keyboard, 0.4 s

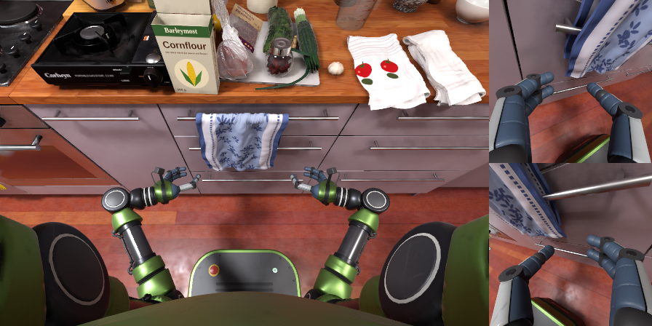R 203 684 343, -50 45 74, 87 27 42, 49, tips 0 -34 146, 12 33 147, -12 33 147. L -198 686 344, 50 46 73, 87 -26 -43, 50, tips 0 34 146, 12 -33 147, -12 -33 147. Base. Head 0 60. Camera 1299, 0 87 50, 100 0 0

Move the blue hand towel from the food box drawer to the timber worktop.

R> a9 f15 w11 i7 q2 j1 x9 thumb 0 4 -1 index 0 -3 -1 middle 0 -3 -1 L> f15 w13 i7 e2 x10 thumb 0 -5 -1 index 0 3 -1 middle 0 3 -1
